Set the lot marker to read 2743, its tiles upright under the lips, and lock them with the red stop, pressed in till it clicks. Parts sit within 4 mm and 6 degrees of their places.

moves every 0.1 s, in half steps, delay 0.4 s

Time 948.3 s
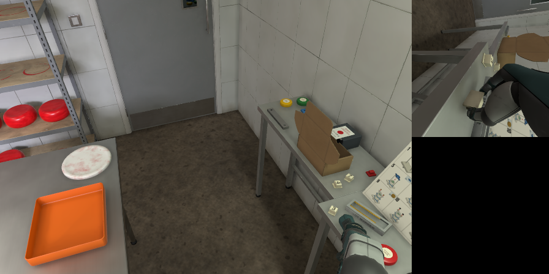C539 R626757408563577511483500599010t515528624i516564625m506544570e567657316

R500500502501526528500t501504499i500496499m500500501
R500500502502528526500
R500498502504528526500
R500500502504530526500
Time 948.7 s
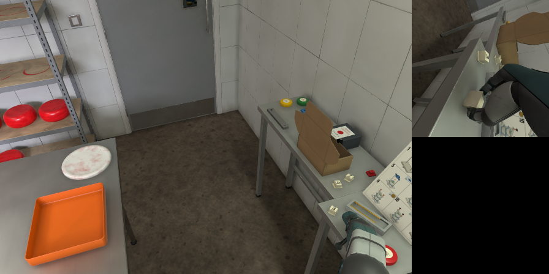C539 R626757408545589500500500600011t515528624i515564625m506544567e568658318

R500500502506530523500
R500500502508530523500
R500500502508530521500
R500500500510530521500
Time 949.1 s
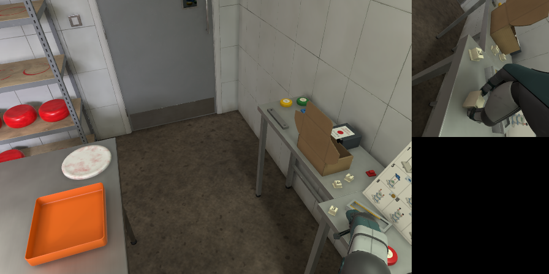C539 R625757408527596495520500598010t515528624i515564625m506544567e570658319

R500500500510532521500
R500500500512532520500
R500502500511532518500
R500502500513530518500
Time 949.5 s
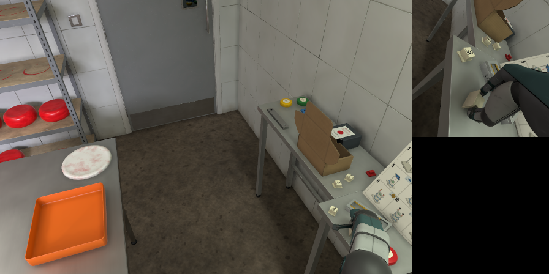C539 R625757409510599495541500591010t515529624i515564625m506544567e570658320

R500500500515530518500
R500500500515530518500
R500502500517530517500
R500502500519530515500
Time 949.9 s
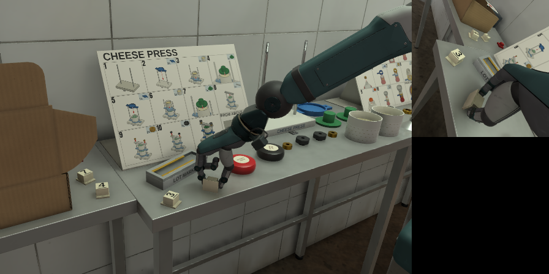C523 R508602423498600495407500536010t515529624i515564625m506544567e609503396

R502502500480530514500
R502502500480530516500
R502504500480528518500
R502504498482526520500
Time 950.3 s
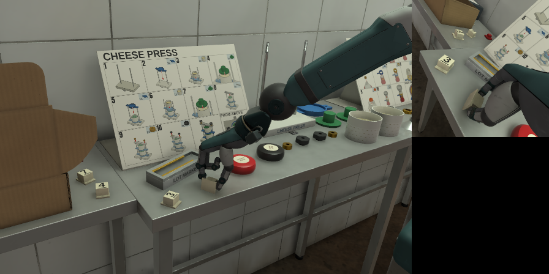C523 R507602422488598482417500556010t515528624i515564625m506544567e610502396

R502504498482526520500
R502504500484522518500
R502502500488516515500
R500490502497504506500
